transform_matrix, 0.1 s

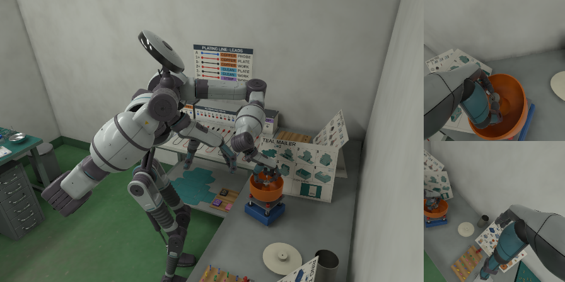R 348 -579 574, 1 0 -100, 100 0 1, 119, tips 21 -14 152, 30 130 154, 6 130 155. L 571 -173 199, 2 -8 -100, -97 -25 0, 14, tips 25 -33 134, 26 -81 136, 9 -56 78. Base. Camera 460 -1360 1127, -11 86 -51, 99 11 -3
right matrix: -0.001 1.000 0.006 0.348 1.000 0.001 0.002 -0.579 0.002 0.006 -1.000 0.574; gripper: 0.119; thumb: 0.021 -0.014 0.152; index: 0.030 0.130 0.154; middle: 0.006 0.130 0.155
left matrix: 0.251 -0.968 0.022 0.571 -0.964 -0.252 -0.083 -0.173 0.086 0.000 -0.996 0.199; gripper: 0.014; thumb: 0.025 -0.033 0.134; index: 0.026 -0.081 0.136; middle: 0.009 -0.056 0.078
base: 0.000 0.000 0.000

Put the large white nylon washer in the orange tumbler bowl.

right matrix: -0.001 1.000 0.006 0.348 1.000 0.001 0.003 -0.579 0.003 0.006 -1.000 0.574
left matrix: 0.250 -0.968 0.024 0.571 -0.964 -0.252 -0.085 -0.173 0.088 -0.002 -0.996 0.183; gripper: 0.000; thumb: 0.026 -0.045 0.129; index: 0.027 -0.071 0.131
